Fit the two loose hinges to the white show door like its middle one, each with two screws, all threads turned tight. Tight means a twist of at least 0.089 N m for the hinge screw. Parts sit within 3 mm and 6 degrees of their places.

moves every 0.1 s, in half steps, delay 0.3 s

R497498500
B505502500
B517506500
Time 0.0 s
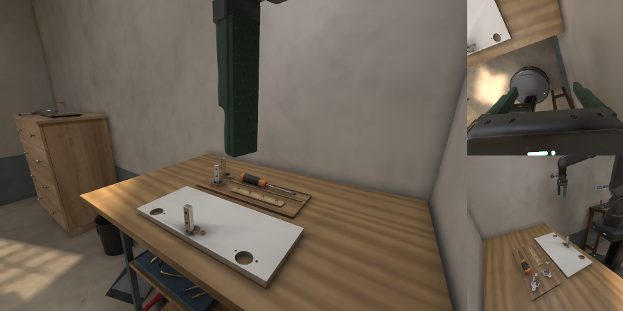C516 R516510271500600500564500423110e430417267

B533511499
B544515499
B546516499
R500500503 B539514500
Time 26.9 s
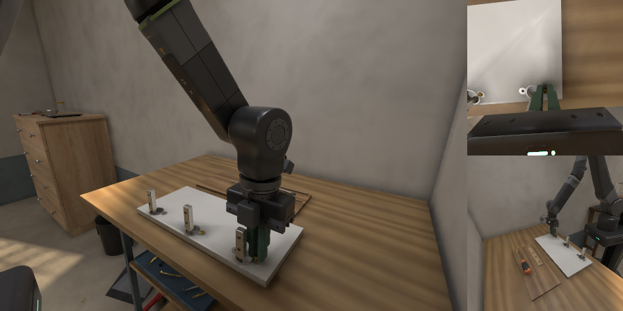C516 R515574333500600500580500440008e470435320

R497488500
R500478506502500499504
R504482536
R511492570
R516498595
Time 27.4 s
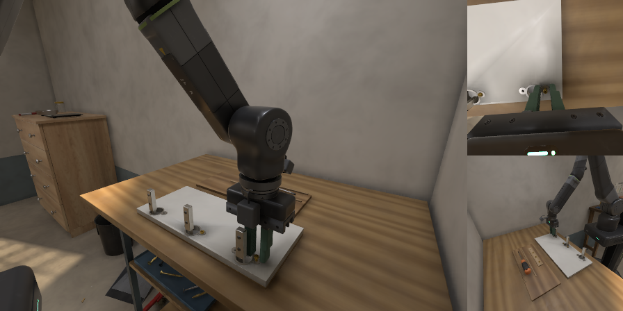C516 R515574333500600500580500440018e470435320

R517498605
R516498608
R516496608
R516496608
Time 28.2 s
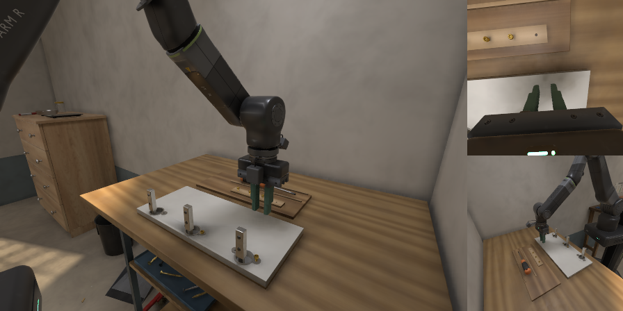C516 R521571369500600500580500440022e468443337

R509510556
R505510530
R502504514
hold
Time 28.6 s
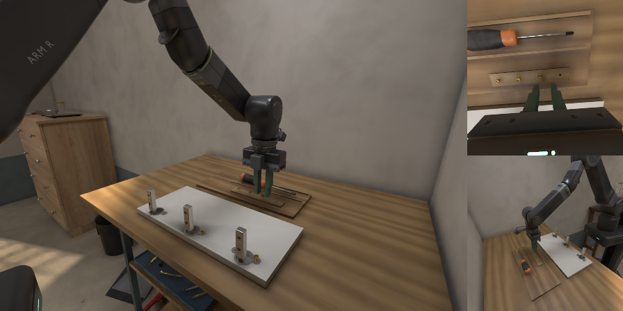C516 R525571389500600500580500440022e469452347

R500500500
hold
hold
R500504497
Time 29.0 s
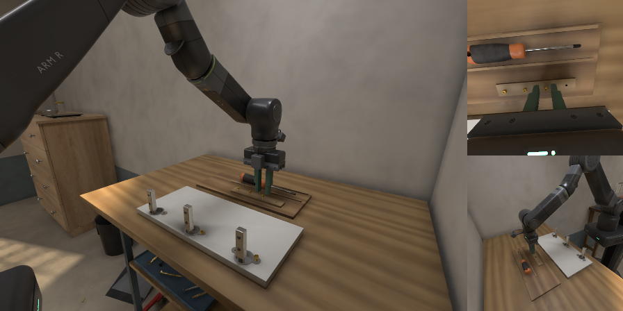C516 R526573396500600500580500440022e470456350

R500510497
R502510499
R502506499
hold
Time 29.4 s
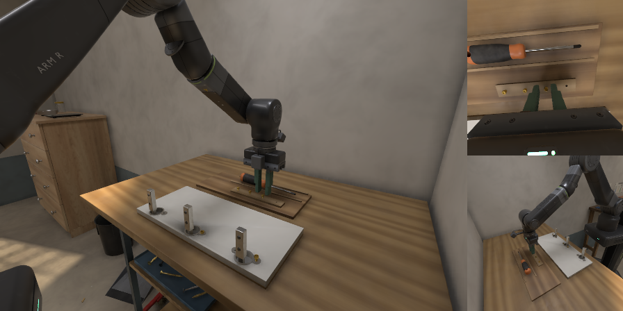C516 R526573396500600500580500440022e470456350

hold
R499498498500500500478
hold
hold
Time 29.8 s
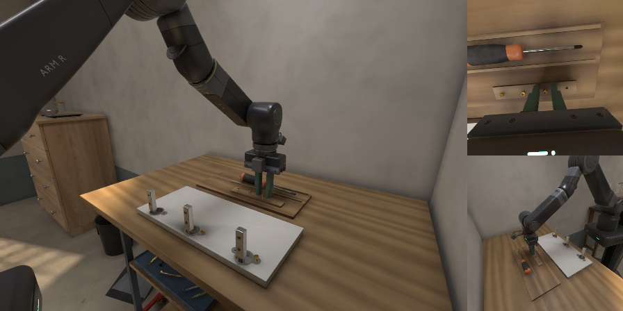C516 R526575396500600500580500440022e471457351

hold
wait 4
R499490498
R499480498
R499472498
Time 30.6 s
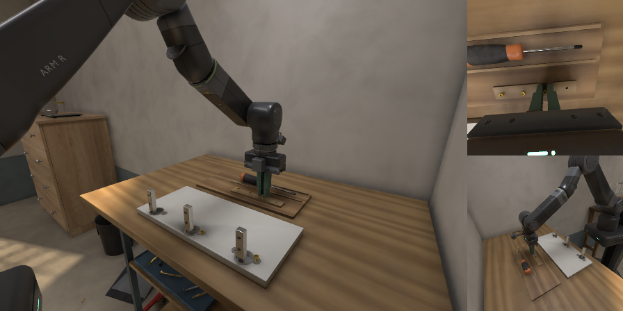C516 R526575396500600500580500440008e471457351

R496472493
R488478468
R479486439
R471492417
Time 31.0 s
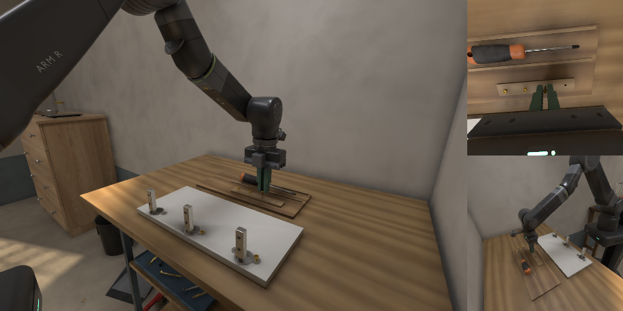C516 R526571396500600500580500440008e470455350

R466496405
R465498401
R463500402
R462500401
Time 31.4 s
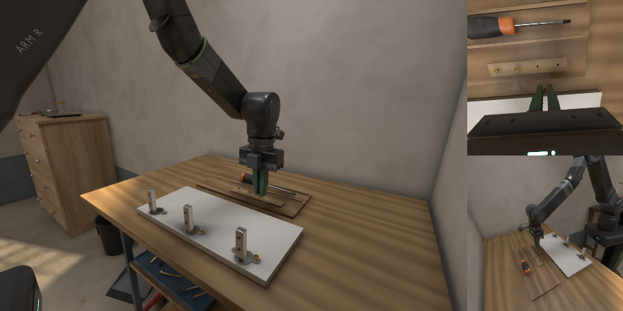C516 R521569382500600501580500440008e467447343

R462498401
R465498401
R466500405
R473504426
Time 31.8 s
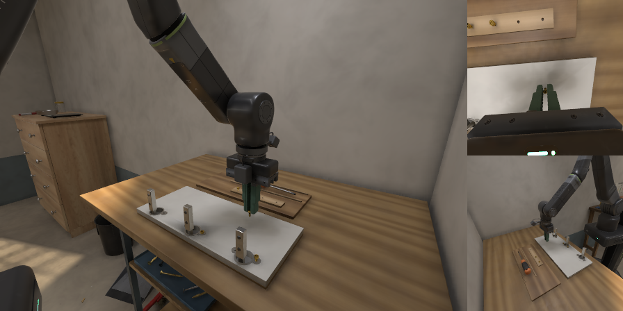C516 R513569361500600501580500440008e464438333

R481508448
R489506469
R493502482
R496500493
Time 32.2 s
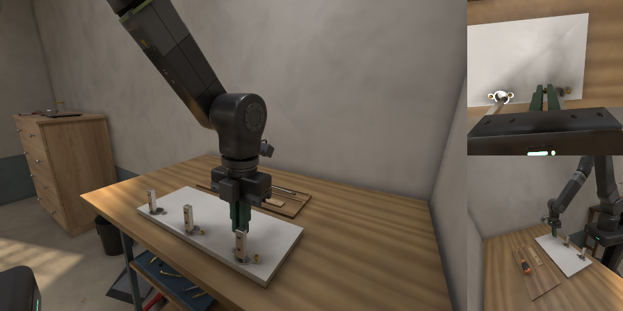C516 R507569343500600501580500440008e462432324

hold
hold
R497504500
R497508500
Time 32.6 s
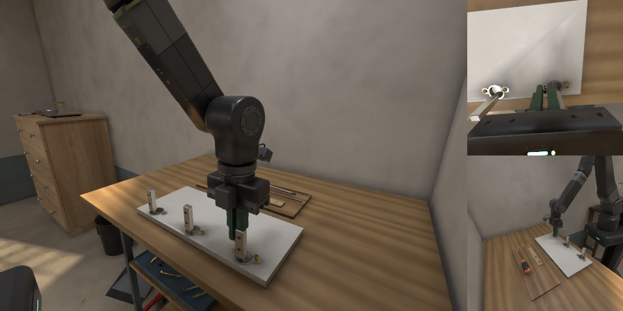C516 R506570340500600500580500440008e462432322

R497510500
R497510500
R497510500
R499508498
hold
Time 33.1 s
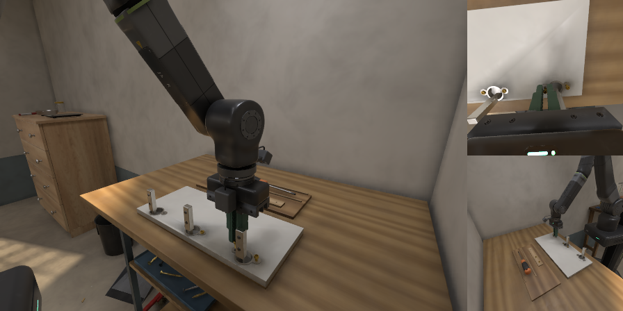C516 R506572340500600500580500440008e463433323

hold
hold
R499502498
R500502500500500500510
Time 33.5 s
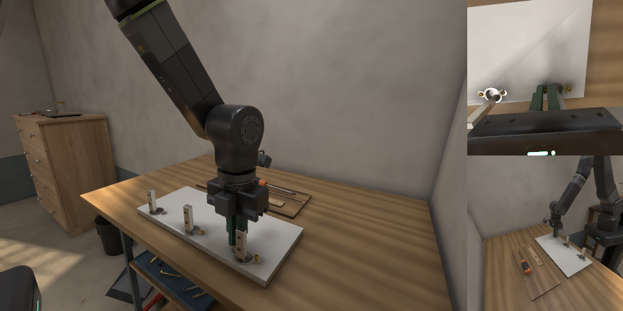C516 R506574340500600500580500440008e464434324

hold
R500502500
hold
hold
hold
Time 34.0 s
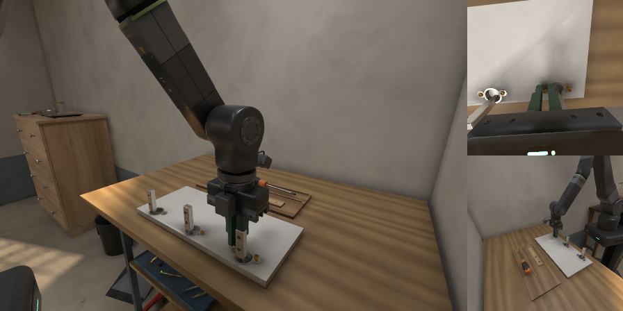C516 R506574340500600500580500440018e464434325

R497486497
R498476504500500500504
R504482536
R512492569
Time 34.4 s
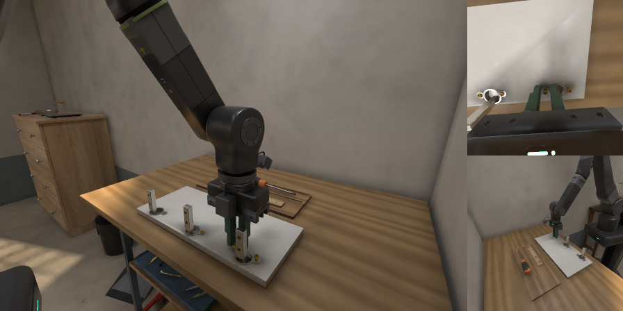C516 R506574340500600500580500440018e465434325

R516498595
R518498603
R518498606
R518498606
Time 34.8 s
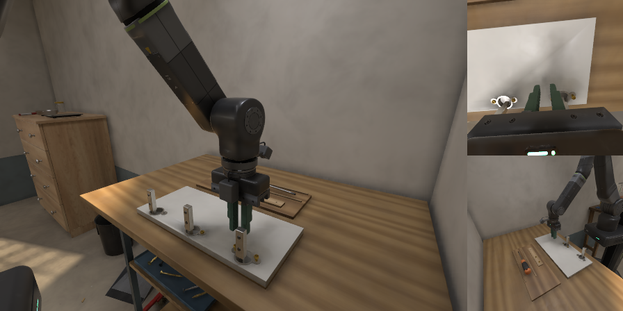C516 R508571350500600500580500440022e462434327

R518498606
R519496608
R518496606
R517498602
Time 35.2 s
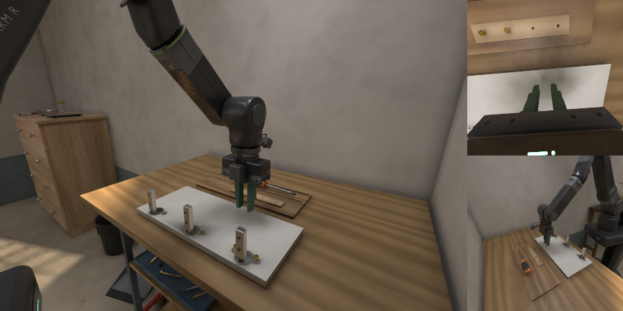C516 R511571370500600500580500440022e463441337

R514506580
R510510555
R505508530
R502504514
